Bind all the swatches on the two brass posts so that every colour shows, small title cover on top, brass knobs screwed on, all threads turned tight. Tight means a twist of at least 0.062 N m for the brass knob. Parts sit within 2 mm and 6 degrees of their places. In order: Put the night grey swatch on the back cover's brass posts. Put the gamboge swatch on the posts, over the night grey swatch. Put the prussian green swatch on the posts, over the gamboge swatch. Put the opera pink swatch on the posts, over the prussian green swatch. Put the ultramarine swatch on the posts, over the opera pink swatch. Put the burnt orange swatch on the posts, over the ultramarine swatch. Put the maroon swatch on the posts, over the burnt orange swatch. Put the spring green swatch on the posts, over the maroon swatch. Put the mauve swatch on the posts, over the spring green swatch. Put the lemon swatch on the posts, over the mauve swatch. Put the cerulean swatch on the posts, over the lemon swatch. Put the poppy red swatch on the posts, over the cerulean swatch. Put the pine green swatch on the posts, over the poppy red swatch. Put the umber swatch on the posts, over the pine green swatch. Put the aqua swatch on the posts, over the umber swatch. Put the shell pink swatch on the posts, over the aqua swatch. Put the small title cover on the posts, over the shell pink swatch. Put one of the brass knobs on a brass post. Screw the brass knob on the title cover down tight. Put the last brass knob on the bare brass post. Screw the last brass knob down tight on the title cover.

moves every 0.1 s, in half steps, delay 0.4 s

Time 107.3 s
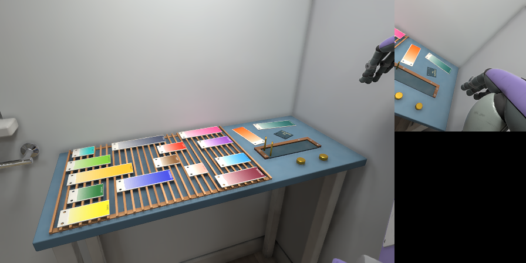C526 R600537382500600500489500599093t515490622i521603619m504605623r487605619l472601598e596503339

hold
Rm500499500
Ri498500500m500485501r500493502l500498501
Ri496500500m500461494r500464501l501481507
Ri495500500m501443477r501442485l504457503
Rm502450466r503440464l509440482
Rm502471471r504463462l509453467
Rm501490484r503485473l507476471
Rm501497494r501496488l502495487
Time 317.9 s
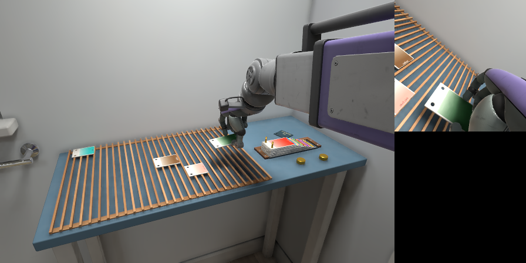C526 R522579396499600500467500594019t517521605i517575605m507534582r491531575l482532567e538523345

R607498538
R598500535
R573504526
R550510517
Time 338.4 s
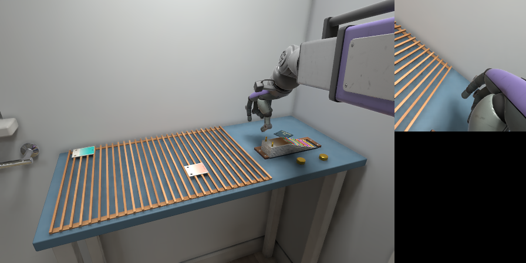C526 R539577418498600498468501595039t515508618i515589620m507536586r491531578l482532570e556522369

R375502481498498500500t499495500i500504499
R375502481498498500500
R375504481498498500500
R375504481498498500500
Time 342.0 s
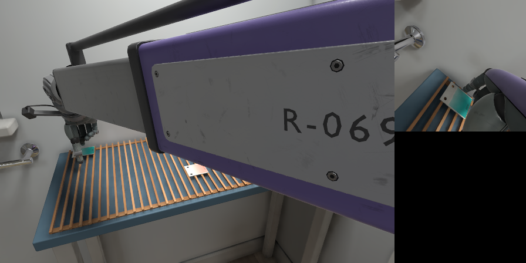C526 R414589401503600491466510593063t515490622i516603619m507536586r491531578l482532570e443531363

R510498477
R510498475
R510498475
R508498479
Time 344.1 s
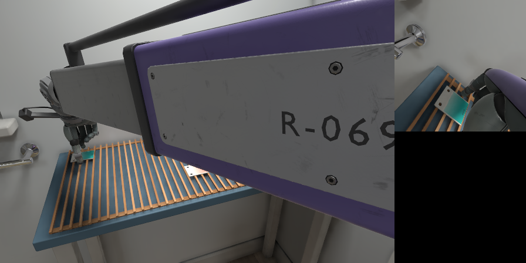C526 R416587398503600493467508594044t515503621i515590621m507536586r491531578l482532570e445530359

R504506513506502501500t500503499i500497499
R505508509506502501500t500509498i502488495m500499497r500499497l501499498
R505508507504500501500t500501500i500499500m500501500r500500499l500500501
R504508503t501507498i501495497m500500499r500500498l501500499
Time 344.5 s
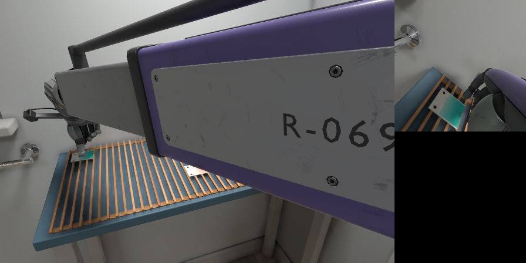C526 R416588400501600497467504594027t516516607i515581608m507536586r491531578l482532570e446532359

R504508503502500502500t500497500i499505500m500501502r500501501l500501502
R502506500
hold
R502500498t500498500i500502500
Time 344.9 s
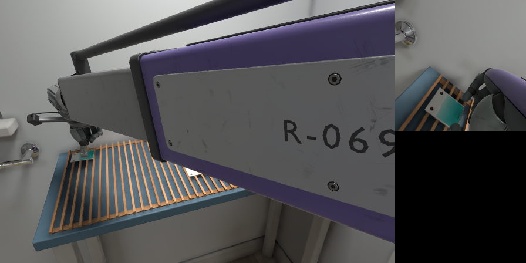C526 R417590402501600499468501595019t516521607i517575606m507536585r491531577l482532569e446534360

hold
hold
hold
R502506502
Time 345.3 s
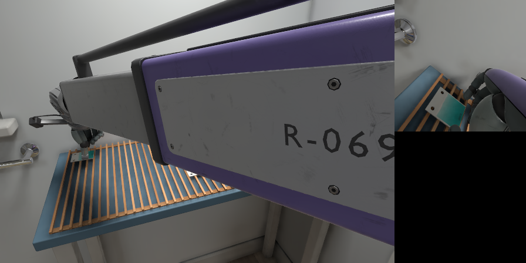C526 R417591402500600500468500595024t516518607i516578605m507536587r491532578l482533570e446535360

R501516506
R501520506
R500518502
R502510498
R502504498
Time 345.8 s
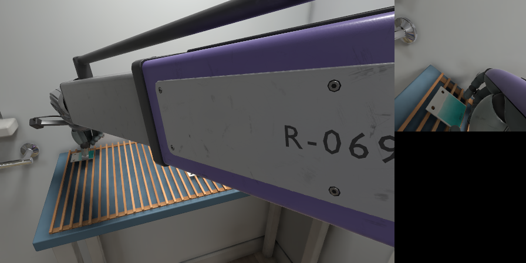C526 R417592403500600500468500595024t516518607i516579605m507536587r491532578l482533570e446536360

hold
hold
Rt501503499i500496500
Rt501504498i501495500
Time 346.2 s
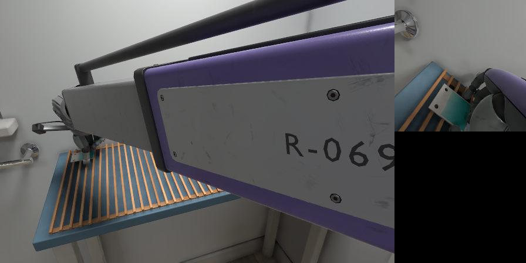C526 R416596403500600500468500595024t516518606i516579605m507536587r491532578l482533570e446539360

Rt501504498i501495500
Rt500501500i500499500
Rm500499498r500499498l501499499
Rm500499497r500499497l501499498
Rt500502499i500498500m500499497r500499496l501499498
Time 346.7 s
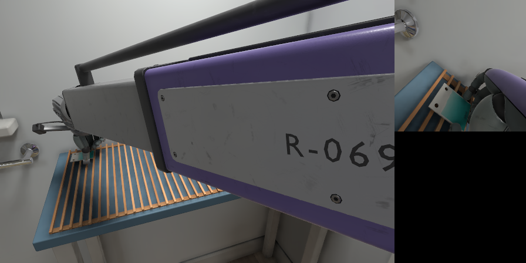C526 R416596403500600500468500595019t517521605i517575605m507536587r491532578l482533570e446539361

Rm500499498l501500498
Rm500499498
hold
Rr500500498
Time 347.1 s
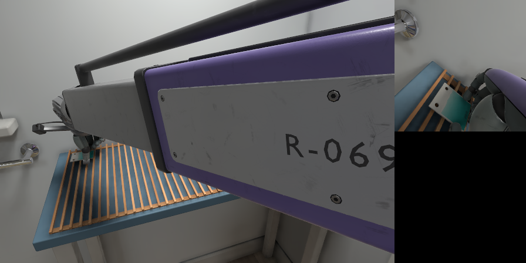C526 R416596403500600500468500595019t517521605i517575605m507535584r492531576l482532568e446539360

hold
R502498498
R502492498
R504478499
R510460500
R534442502
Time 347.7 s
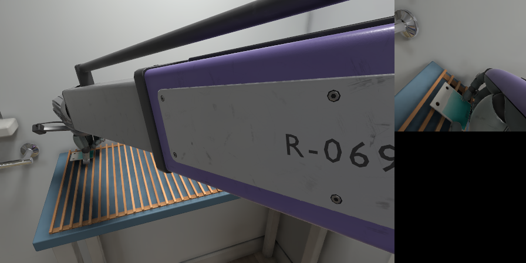C526 R416596403500600500468500595018t517521605i517575605m507535582r492531574l482532567e446539360

R562432502
R595442504
R613456505
R625474507
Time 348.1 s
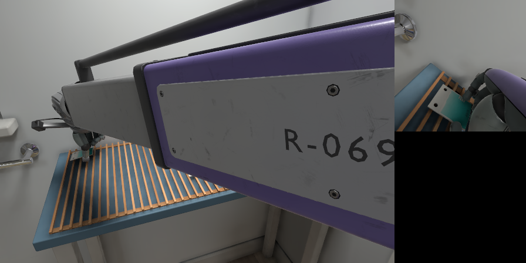C526 R417593403500600500468500595018t517522605i517575605m507535582r492531574l482532567e447536360

R627484505
R627492505
R627498505500500498500
R629498506
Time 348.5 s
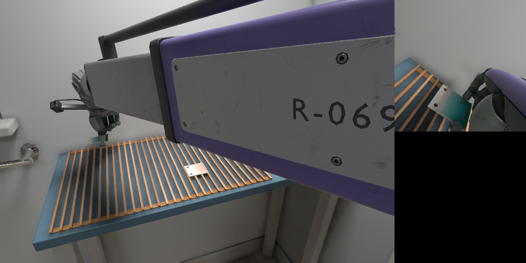C526 R436581404499600500468500595018t517522605i517575605m507535582r492531574l482532567e467526360

R629498506
R629498506
R629498506
R627498507
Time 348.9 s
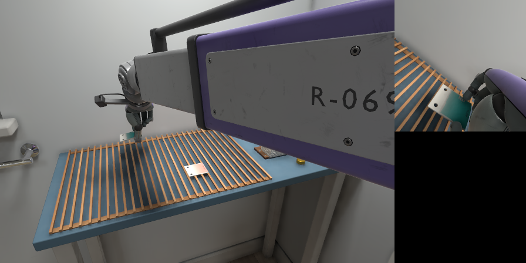C526 R457580405500600500468500595018t517522605i517575605m507535582r492531574l482532567e483525359

R627498507500498500500
R627498505
R627498505
R629498506
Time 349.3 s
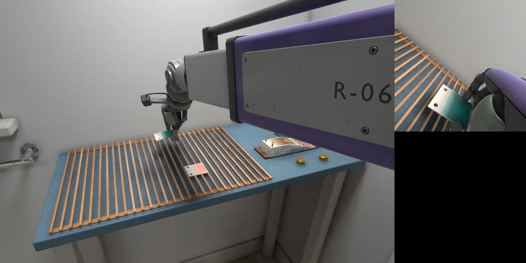C526 R485580407500600500468500595018t517522605i517575605m507535582r492531574l482532567e510525359

R627498505
R627498505
R627498505
R627498505
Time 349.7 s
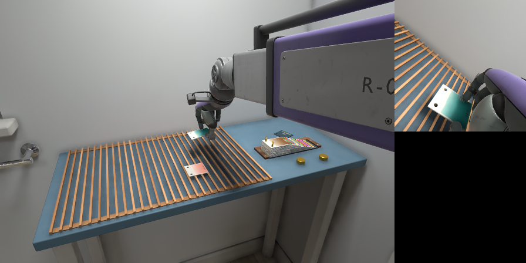C526 R509580408499600500467500594018t517522605i517575605m507535582r492531574l482532567e531525359

R625500505
R619500506
R608498506
R586498504
